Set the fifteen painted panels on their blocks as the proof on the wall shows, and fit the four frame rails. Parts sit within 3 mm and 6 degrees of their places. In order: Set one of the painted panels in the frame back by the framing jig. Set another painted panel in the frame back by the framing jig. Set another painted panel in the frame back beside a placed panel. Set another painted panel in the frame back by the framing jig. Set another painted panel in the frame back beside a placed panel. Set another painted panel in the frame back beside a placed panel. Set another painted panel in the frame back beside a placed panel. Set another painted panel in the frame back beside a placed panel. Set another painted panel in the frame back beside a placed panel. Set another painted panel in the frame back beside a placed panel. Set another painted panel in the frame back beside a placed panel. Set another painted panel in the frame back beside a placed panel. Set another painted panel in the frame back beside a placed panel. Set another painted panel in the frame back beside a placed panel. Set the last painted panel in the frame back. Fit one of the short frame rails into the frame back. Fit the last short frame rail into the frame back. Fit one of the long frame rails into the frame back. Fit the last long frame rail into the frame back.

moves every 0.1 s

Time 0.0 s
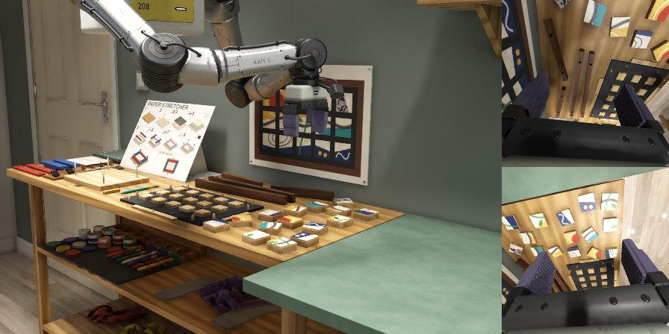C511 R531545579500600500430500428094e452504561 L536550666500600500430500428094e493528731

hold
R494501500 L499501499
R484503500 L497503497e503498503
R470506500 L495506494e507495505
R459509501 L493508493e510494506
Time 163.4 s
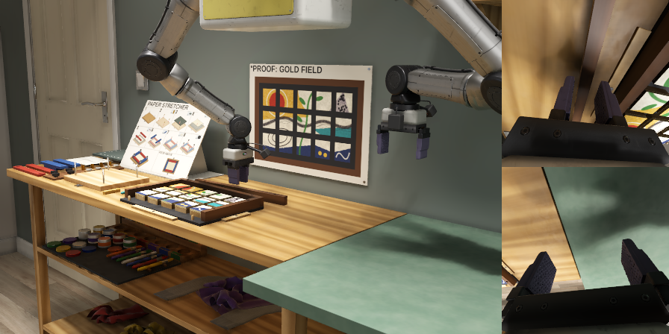C511 R592560592500600500572500431094e624513517 L489601696500600500436500423032e429503676

hold
L500510500
L500519500
L501521499
L500518500500500500468
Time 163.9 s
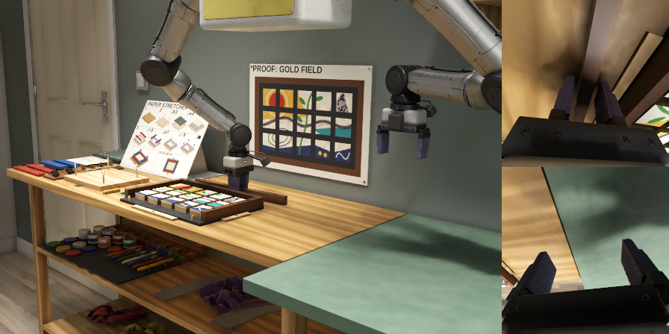C511 R592560592500600500572500431094e624513517 L489609696500600500436500423032e432507675

L500512501
L500505500
L500501500
hold
hold
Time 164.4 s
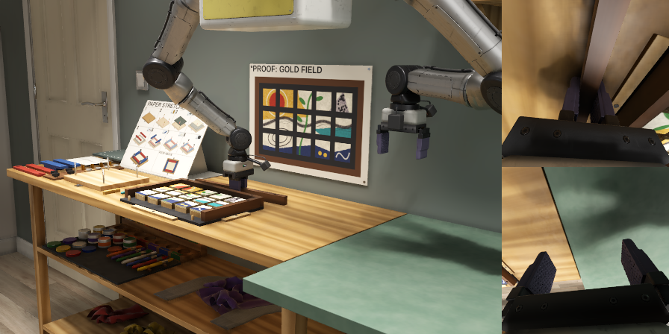C511 R592560592500600500572500431094e624513517 L489611696500600500436500423018e434509674

hold
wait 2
L500484500
L499468499
L492467495
L484477486
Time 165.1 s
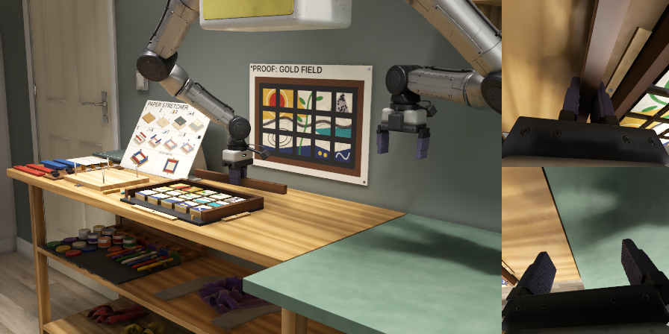C511 R592560592500600500572500431094e624513517 L488601696500600500436500423018e428502676

L473487475499501500500
L466492469500502500500
L461496466500502500500
L460499464
L459500463500501500500
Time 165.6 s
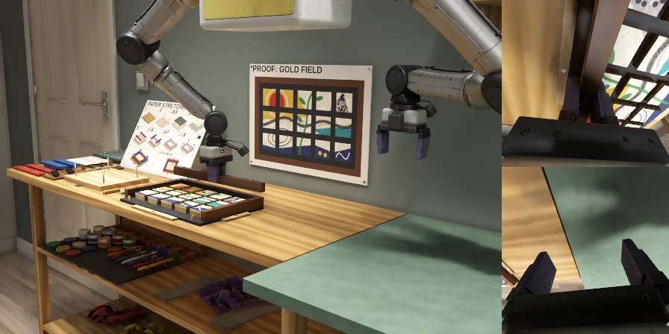C511 R592560592500600500572500431094e624513517 L472597681500600500434500425018e415490674

L459500463500502500500
L459500463
L459500464499502500500
L459500463
L459500464500501500500
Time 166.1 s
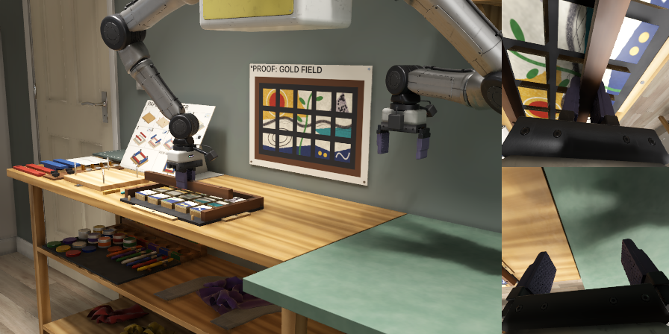C511 R592560592500600500572500431094e624513517 L448597659500600500432500427018e406481669

L462501465500501500500
L465502469500502500500
L474502477
L482504485
L492513493
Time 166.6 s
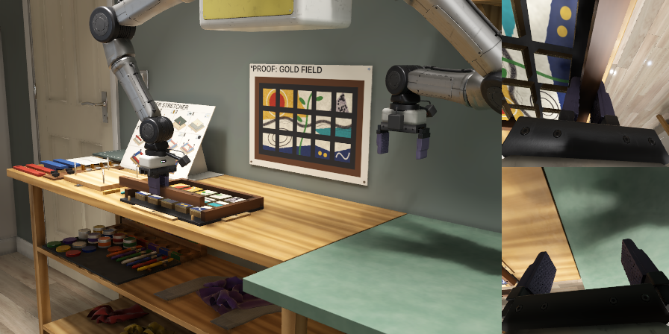C511 R592560592500600500572500431094e624513517 L432598645500600500430500428018e400479663

L499520498
L502515501
hold
hold
hold
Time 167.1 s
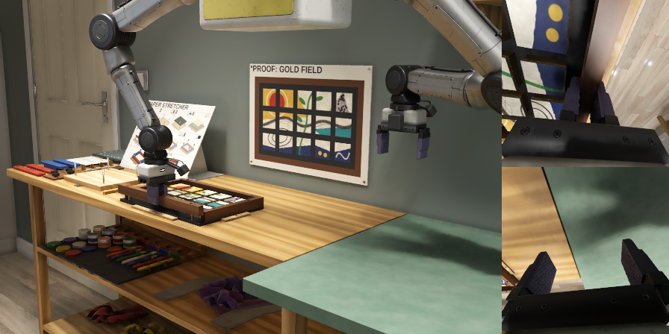C511 R592560592500600500572500431094e624513517 L432604644500600500430500428018e401484660

L502500501
L503502502
L502504501
L501506500
L500506500
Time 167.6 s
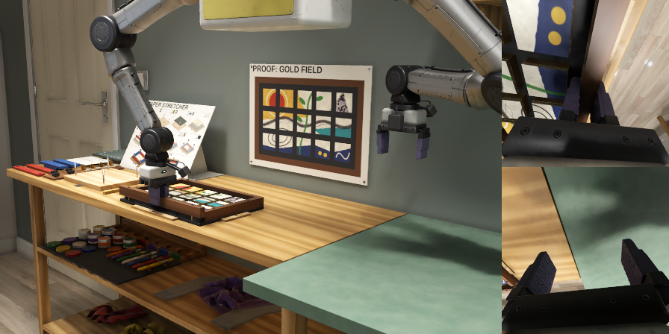C511 R592560592500600500572500431094e624513517 L433606645500600500430500428018e402485660

L500506500
L499507500
L500507500
L500504500
hold
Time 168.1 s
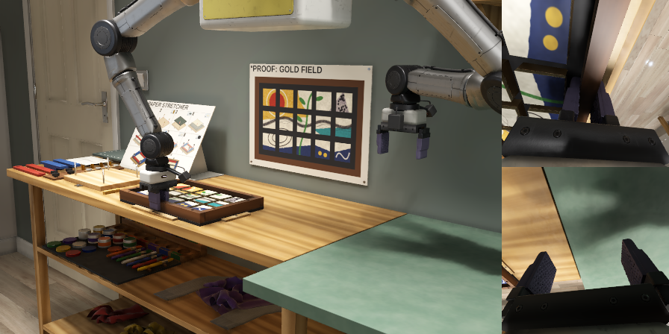C511 R592560592500600500572500431094e624513517 L433609645500600500430500428018e402488659

hold
L500501500500500500510
L500500500500500500507
hold
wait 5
L500481500
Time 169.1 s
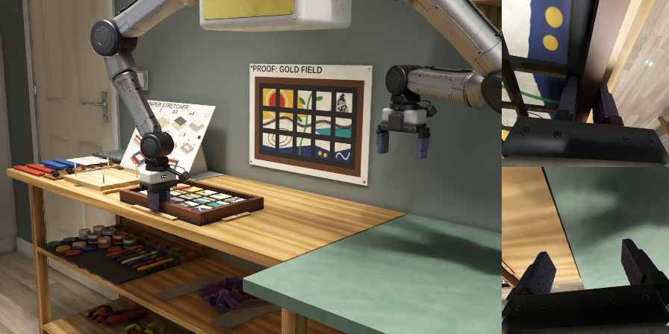C511 R592560592500600500572500431094e624513517 L433609645500600500430500428025e402488659

L500463500500500500540
L499458501500500500540
L500463500500500500540
L501467499500500500540
L501471500500500500540
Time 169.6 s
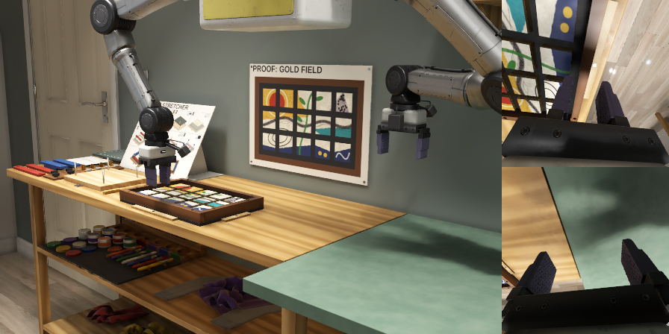C511 R592560592500600500572500431094e624513517 L433591645500600500430500428035e401472668

L500483500500500500540
L500494500500500500540
L500500500500500499536
hold
hold
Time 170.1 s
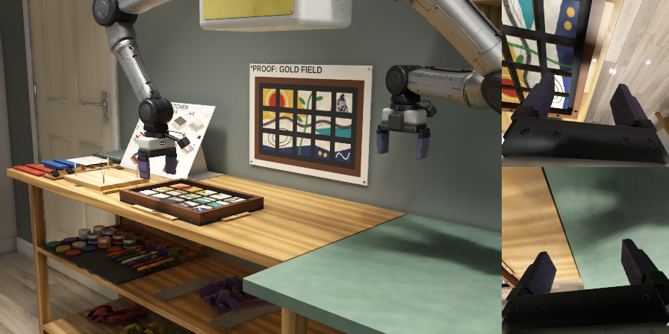C511 R592560592500600500572500431094e624513517 L433585645501600500430500428085e401468670

L500500500
hold
hold
hold
hold
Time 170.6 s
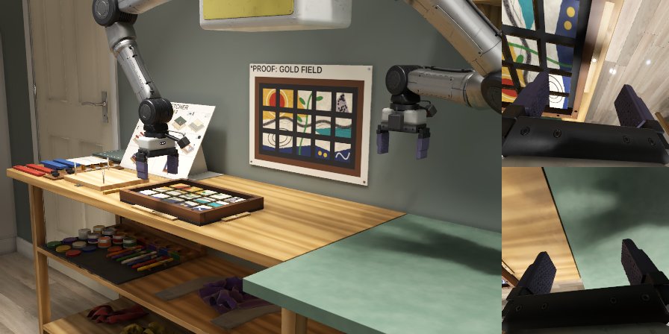C511 R592560592500600500572500431094e624513517 L433585645501600500430501428094e401468670

hold
hold
hold
hold
hold
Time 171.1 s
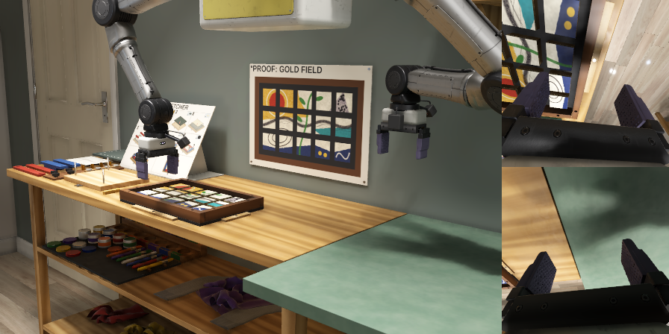C511 R592560592500600500572500431094e624513517 L433585645501600500430501428094e401468670

done
